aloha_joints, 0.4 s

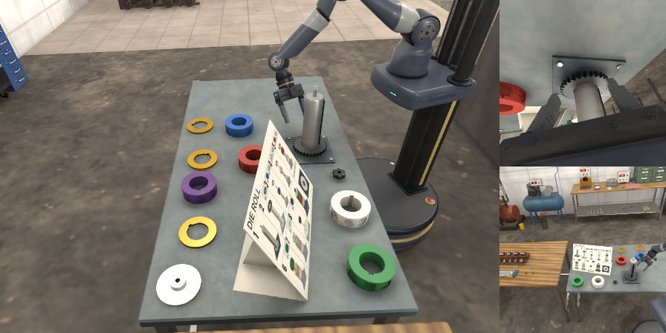R joints 13 67 69 37 65 43, 555 14 95, -12 58 -81, -98 -21 -1, 77. Torso joints 575. Base. Camera 1049 1043 815, -21 -73 -65, -95 30 -4
[0.218, 1.171, 1.211, 0.640, 1.139, 0.755, 0.70, 0.575, 0.000, 0.000, 0.000]

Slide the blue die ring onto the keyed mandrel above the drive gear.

[0.194, 1.149, 1.229, 0.602, 1.108, 0.781, 0.27, 0.575, 0.000, 0.000, 0.000]
